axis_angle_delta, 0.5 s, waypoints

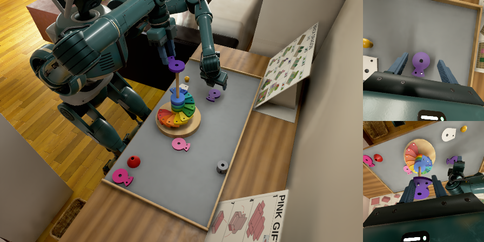R 369 7 1059, 21 -1 -98, 4 100 0, 42. L 502 210 814, 4 47 -88, 100 -8 0, 76. Base. Camera 714 -606 1564, -27 57 -78, 90 43 -1

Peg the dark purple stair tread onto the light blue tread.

right position: 0.1 0.0 -4.3; rotation: 0.43 -0.61 -0.66 0.8; gripper: 3.2
left position: 0.0 0.0 -0.5; rotation: -0.08 -0.36 -0.93 0.3
base: 0.0 0.0 0.0
